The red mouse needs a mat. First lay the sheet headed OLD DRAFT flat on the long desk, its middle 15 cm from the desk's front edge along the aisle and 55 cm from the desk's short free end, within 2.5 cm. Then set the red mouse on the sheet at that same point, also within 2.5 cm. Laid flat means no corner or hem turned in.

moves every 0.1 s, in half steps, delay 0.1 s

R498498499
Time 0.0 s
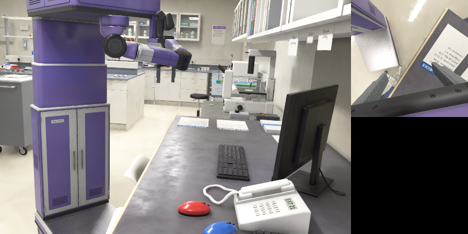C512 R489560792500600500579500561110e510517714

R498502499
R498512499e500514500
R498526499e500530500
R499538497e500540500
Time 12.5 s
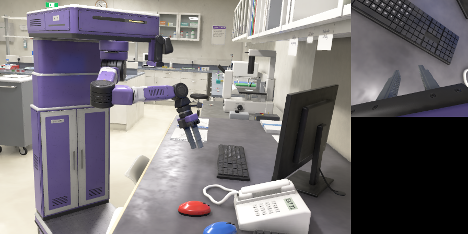C512 R530612600536591481546465419047e424550586

R487496392487506500500
R487498394487506500494e475496500
R487498394487504500500e481496500
R485496391489504502493e485492499
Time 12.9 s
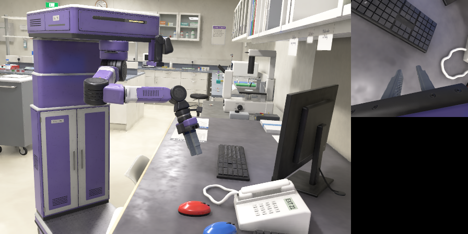C512 R528612575535589471543457421035e419548586

R487494394489506502500
R487494394487506500494
R487496392487504500500
R485496391487504502494
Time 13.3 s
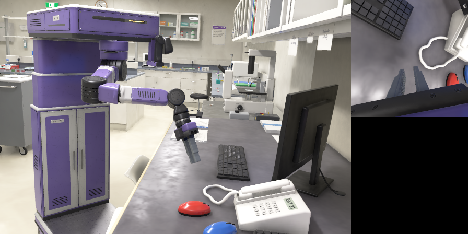C512 R525612550533587463541451423022e418547586

R487496394487506502500
R488496394487506500494
R488496394487504500500
R487494394487504500490
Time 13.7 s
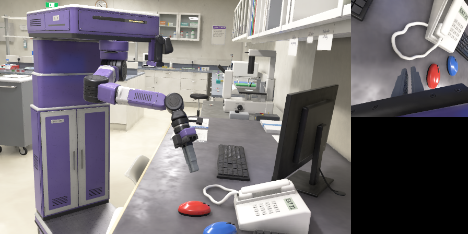C512 R522612526530583454539445426010e421546586

R487494398485506499500
R490496407485506499500
R494500426489504500500
R501504443
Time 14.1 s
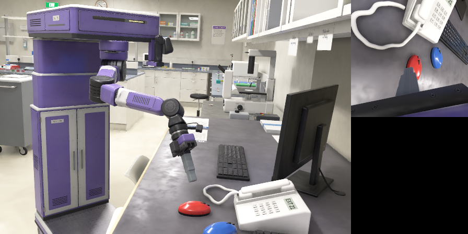C512 R519612505528579446536439430000e428546586

R505508451
R506512453
R508514460498500499500
R507512468
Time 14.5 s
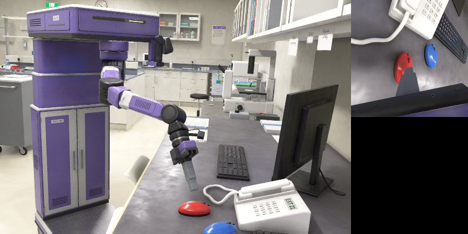C512 R520615494528579445536438430000e438548587

R506506483
hold
hold
hold
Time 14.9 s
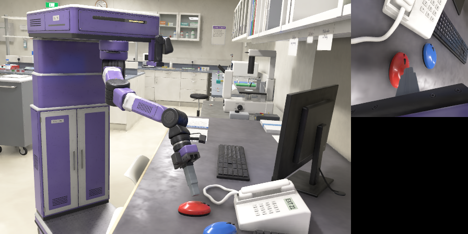C512 R521616492528578445536438430000e441549588

hold
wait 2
R501496504
hold
hold
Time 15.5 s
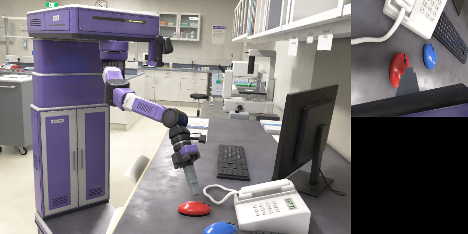C512 R521616492528578445536438431000e441549588

hold
R501502496
R504512489498500499500
R508518484
R506516483496500499500
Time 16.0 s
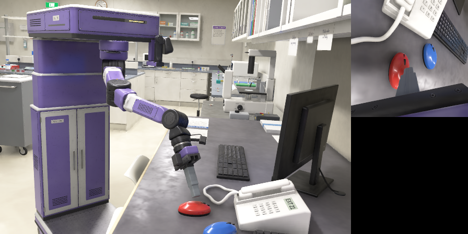C512 R522618490528578444536437431000e446551590

R504510489
hold
R499494508
R490494522
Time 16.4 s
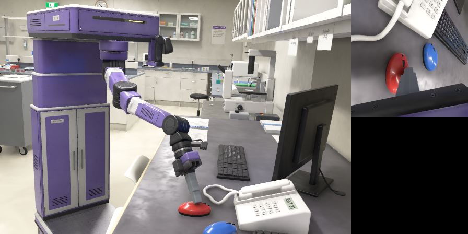C512 R523621488529577443536436432000e447552590

R486498535
R481500548
R481498555
R478498556
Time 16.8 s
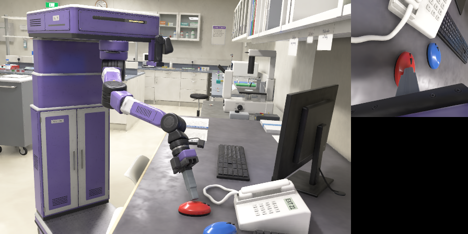C512 R520621495529577443536436432000e436552588

R478500556
R478500556
R478500556
R478500556
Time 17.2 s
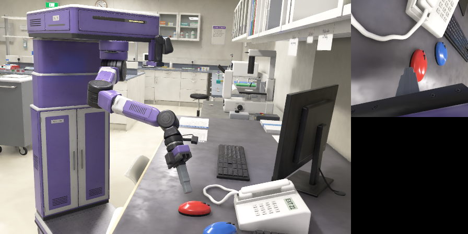C512 R515621508529577443536436432000e422552587

R479500554
R481502555
R483500549
R487500538
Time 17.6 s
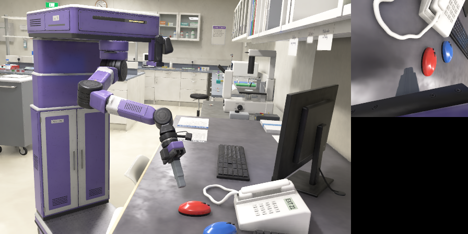C512 R510622521529577443536436432000e410553587

R489500524
hold
R499498502
hold
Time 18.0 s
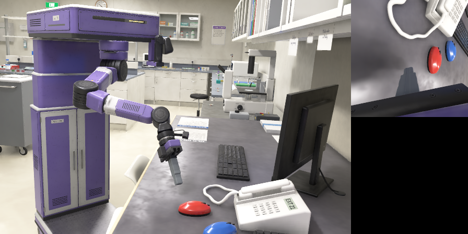C512 R508622525529577443536436432000e409553588

hold
R507492479
R518488455
R528484432
